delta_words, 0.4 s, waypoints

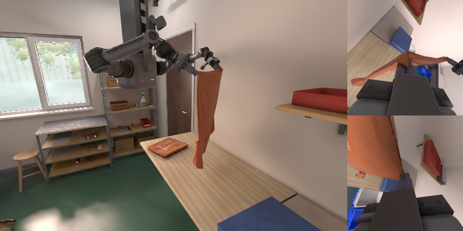R 116 27 924, 82 57 -9, 52 -79 -32, 3. L 330 26 1282, 20 53 -82, -66 -54 -52, 7. Base. Camera 1587, 0 27 96, 100 2 0

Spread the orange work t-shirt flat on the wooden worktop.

R near 1 close 3 L right 0 tipaway 0 close 7 B567483377
